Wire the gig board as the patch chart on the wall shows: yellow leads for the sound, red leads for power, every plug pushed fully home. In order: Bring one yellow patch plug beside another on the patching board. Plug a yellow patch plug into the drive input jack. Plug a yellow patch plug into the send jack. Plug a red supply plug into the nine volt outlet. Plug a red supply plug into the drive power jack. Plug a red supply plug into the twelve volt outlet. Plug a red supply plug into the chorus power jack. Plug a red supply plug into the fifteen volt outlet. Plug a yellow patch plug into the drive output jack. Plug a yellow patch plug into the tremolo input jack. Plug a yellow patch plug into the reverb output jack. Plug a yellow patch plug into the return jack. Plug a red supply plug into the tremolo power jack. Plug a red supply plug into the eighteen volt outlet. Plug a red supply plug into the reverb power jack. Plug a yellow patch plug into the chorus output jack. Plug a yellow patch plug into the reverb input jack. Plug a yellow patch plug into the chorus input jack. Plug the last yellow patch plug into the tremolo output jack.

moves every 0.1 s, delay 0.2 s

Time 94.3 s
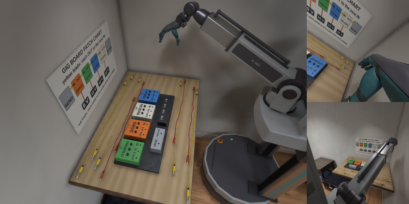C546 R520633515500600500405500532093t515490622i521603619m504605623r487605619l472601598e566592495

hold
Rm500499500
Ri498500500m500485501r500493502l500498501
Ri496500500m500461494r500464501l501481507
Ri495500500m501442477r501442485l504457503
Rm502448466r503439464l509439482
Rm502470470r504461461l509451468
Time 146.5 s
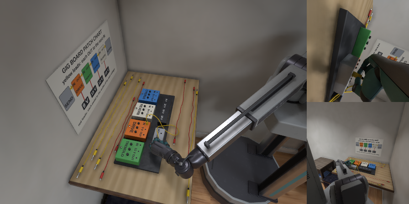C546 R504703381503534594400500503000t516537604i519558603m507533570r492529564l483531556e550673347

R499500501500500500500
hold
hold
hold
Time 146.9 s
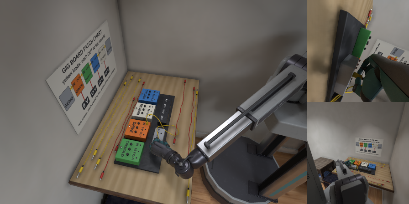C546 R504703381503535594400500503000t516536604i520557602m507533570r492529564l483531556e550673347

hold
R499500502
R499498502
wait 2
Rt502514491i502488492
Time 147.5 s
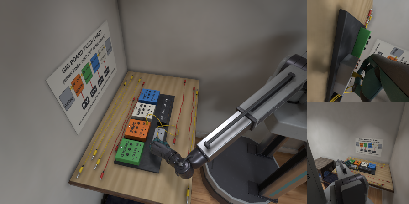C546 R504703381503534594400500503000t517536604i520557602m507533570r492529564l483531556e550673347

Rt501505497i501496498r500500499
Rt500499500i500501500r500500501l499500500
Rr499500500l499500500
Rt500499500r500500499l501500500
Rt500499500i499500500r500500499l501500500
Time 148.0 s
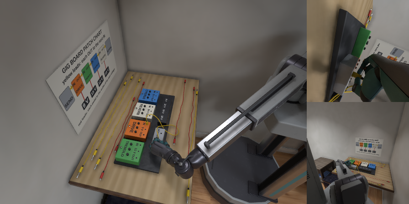C546 R504703381503534594400500503000t516535605i520559603m507533570r492529564l482531556e550673347

Rt500497499i499502500
Rt500493500i499507501m500500505r500500503l500500502
Rt500491500i498510502m500499508l500500508
Rt501495500i499507502m500501507r499501509l500500510
Rt501499499i499503501m500503509l500500506
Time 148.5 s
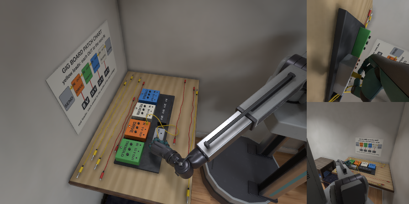C546 R504703381503534594400500503003t517530605i519563604m507532572r492529566l483531557e550673347

Rm500503509l500500505
Rm499503508r500501503l500500504
Rm500501503r500501503
Rm500501502r500501503l500501502
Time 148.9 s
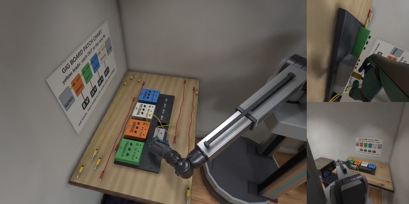C546 R504703381503534594400500503009t518527604i517568605m507535583r492530574l482531566e550673347

Rl500501502
Rl500501502
R499499500t500501500i500499500l500501502
R499496494499499500500t500502499i500498499
R498493489498498501500t500501500i500499500
R497489489495498500500t500502500i500498500
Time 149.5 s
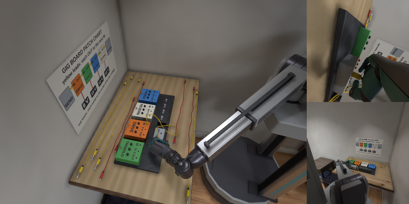C546 R504702381503534594400500503009t518528604i517568605m507536586r492531578l482532570e550672346

R495485492492499499500t500504499i501496498m500499497r500499497l501500498
R494483493490499499500t500500501i500499500m500501501r499500500l500500501
R494482494489498499500i500501501r500500501
R493480496488498499500t500498501
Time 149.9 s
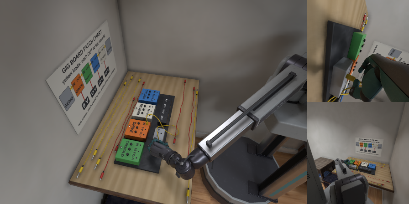C546 R502698376501542591400501501004t518531603i518565604m507535585r492531577l482532569e549663345

R492477500488499500500
R491476501487500500500
R490476502487499500500
R490476503487499500500
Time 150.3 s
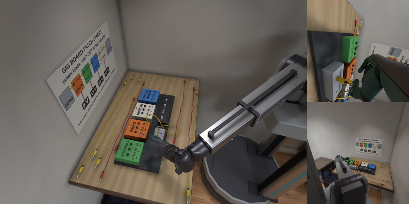C546 R499689374500557582400502499008t518529604i518567605m507537587r492531578l481532571e547649348

R491476505487499501500
R491477506487499501500
R491477507487499501500
R489474508489500502500
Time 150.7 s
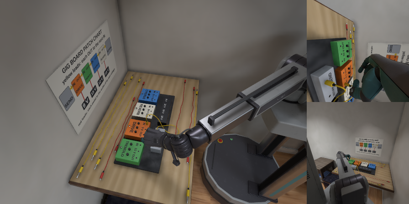C546 R495680374499571570400501497008t518529604i518567606m507537587r492531579l481532571e545636356

R489473509491500503500
R493482506495500502500
R497493504498500501500
hold
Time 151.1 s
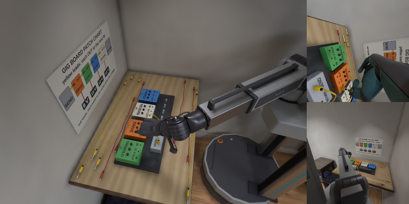C546 R491670376496581559400498497008t518529604i518567606m507537587r492531579l481532571e543625362

hold
hold
B500505500
B500514500
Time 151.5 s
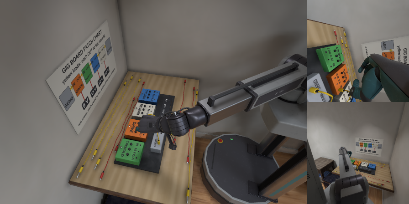C546 R491669377496581558400497497008t518529604i518567606m507537587r492531579l481532571e543625362

R499501499 B500525500
B499534500
B499542500
B499549500
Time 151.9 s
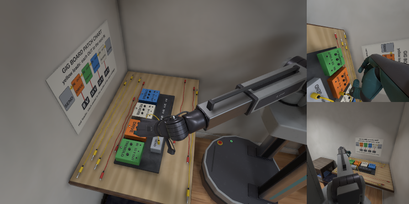C546 R488669368496581558400497497008t518529604i518567606m507537587r492531579l481532571e540625353

B499554500
B499556500
B499557500
B499556500
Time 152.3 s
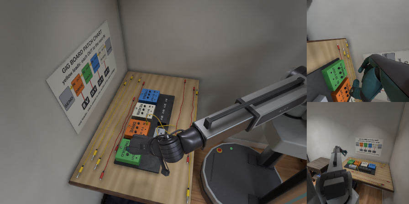C546 R481669347496581558400497497008t518529604i518567606m507537587r492531579l481532571e533625332

B499553500
B499547500
B500540500
B500531500
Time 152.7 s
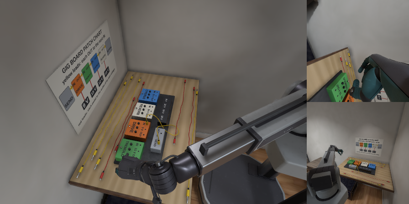C546 R474669326496581558400497497008t518529604i518567606m507537587r492531579l481532571e527625311

B500521500
B499511500
hold
hold
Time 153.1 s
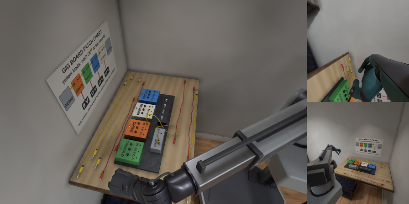C546 R471669317496581558400497497008t518529604i518567606m507537587r492531579l481532571e524625303

hold
hold
R489510508496501498500
R480519517491501497500
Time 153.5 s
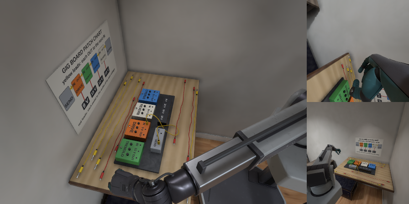C546 R472669317496581558400497497008t518529604i518567606m507537587r492531579l481532571e524625302

R478521519488501497500
R482518516487500498500
R484516514487500498500
R485515514487501498500
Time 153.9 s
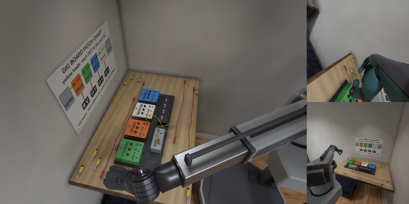C546 R464677322501589546400501498008t518529604i518567606m507537587r492531579l481532571e515629312

R485515514487501499500
R486516514487501500500
R486516514487501500500
R486516514487501500500
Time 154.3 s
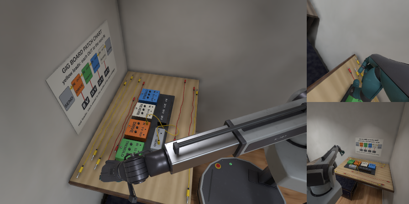C546 R458684327503596528400503499008t518529604i518567606m507537587r492531579l481532571e508632323

R485516514488502501500
R485517514488502501500
R486517514487502501500
R487517514487503501500
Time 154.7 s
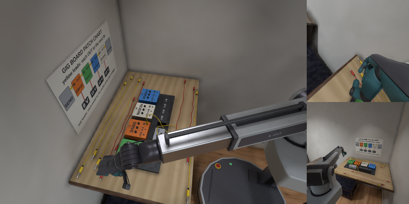C546 R451692332503599511400503501008t518529604i518567606m507537587r492531579l481532571e502637334

R486516514488503502500
R486517513488503502500
R487518513488504502500
R487518514488504503500
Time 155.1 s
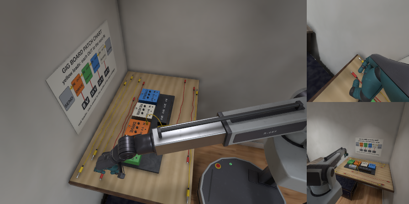C546 R446699336502600493400502505008t518529604i518567606m507537587r492531579l481532571e497644345

R488517513489504503500
R488516512489505503500
R489517511489505502500
R489518512490505502500
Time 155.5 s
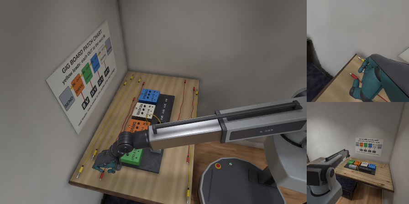C546 R440706341497597477401500511008t518529604i518567606m507537587r492531579l481532571e494653354

R489518511490505503500
R489519510491504503500
R491517509494503501500
R495514505
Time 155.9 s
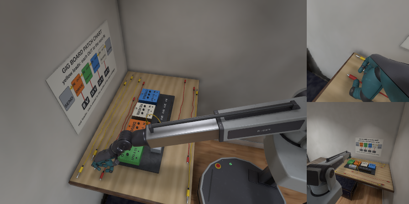C546 R435714344492593463402499518008t518529604i518567606m507537587r492531579l481532571e491662361

R498507502500501499500
hold
R500499501
hold
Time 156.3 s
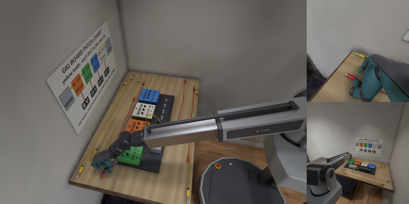C546 R434718345493592462402500520008t518529604i518567606m507537587r492531579l481532571e489666362

R500500500
R499503496
R498506493
R498508492
R499508493
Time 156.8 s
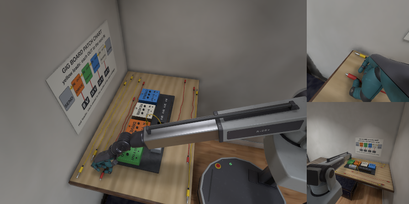C546 R433719344493592462402500520008t518529604i518567606m507537587r492531579l481532571e489667361

R499508496
R500508498
R500506500
R500506500
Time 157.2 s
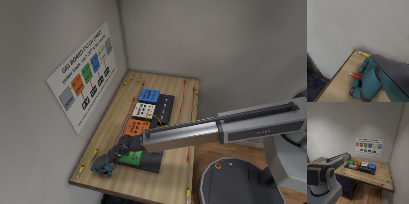C546 R433722341492592462402500520008t518529604i518567605m507537587r492531579l481532571e488670359

hold
Rt500502500i500499501
R500504500i500498500m500499499r500500499
Rt500507498i501494498m500498496r500499497l501500497
Rt501511496i502489496r500499496l502499496
R501504500t501511496i502489496m500498496r500499496
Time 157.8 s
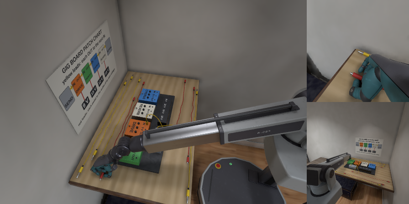C546 R433723341492592462402500520007t518529604i518566604m507536587r492531578l481532571e488670358

R500503501t500507498i501494498m500498496r500499496l502500496
Rt499503501i499500501m500498496r500499496l502500496
R499503501t498497503i498504503m500499496r500499496
R499504501t499499502i499502502m500500497r500499496l500500498
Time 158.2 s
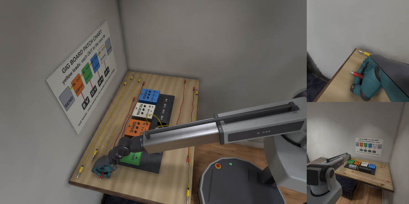C546 R433723341493592462402500520000t519536601i520559602m507534581r492530574l483531565e488670358

Rt499503499i500497499r500500497
Rt500509496i501493496m500500497r500500497l500500499
Rt500510496i502492496m500499496r500500496l500500498
Rt500511496i502489495m500499496r500499496l501500497
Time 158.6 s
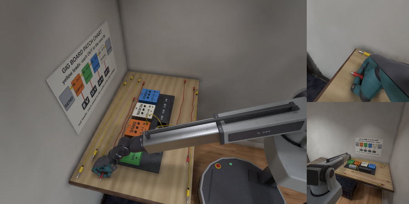C546 R433723341492592462402500520000t519537602i519559602m507533578r492529570l483531562e488671358

Rm500499496r500499496l501500497
Rt500511495m500500496r500500496
Rl500500499
hold
